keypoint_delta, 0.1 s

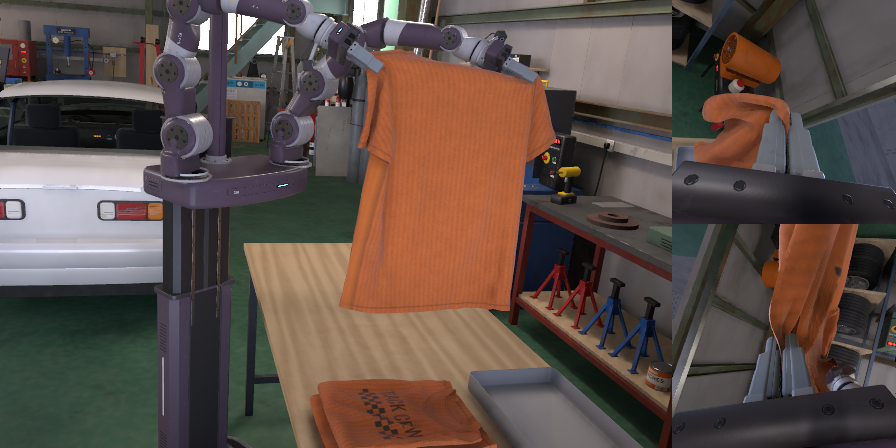R 94 35 1476, 84 49 -21, -3 43 90, 7. L 485 37 1584, 84 37 -40, -10 -61 -78, 7. Base. Camera 1654, 2 27 96, 100 -7 0

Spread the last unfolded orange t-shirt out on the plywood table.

R499499503499502503499498494 L500500503501502504500496497 B506488484
